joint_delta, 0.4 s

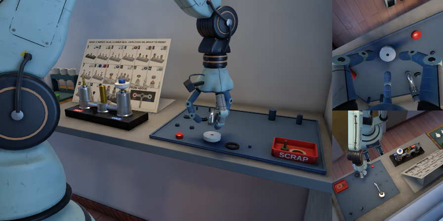R joints 32 10 115 8 46 -76, 336 -214 64, 0 0 -100, 78 63 0, 57, tips 0 -36 138, 32 18 138, -31 18 138. Torso joints 193. Base. Camera -257 -404 308, 83 46 -32, 48 -88 -2

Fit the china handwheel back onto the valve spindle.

R497511504500485502501t500500500i500500500m500500500
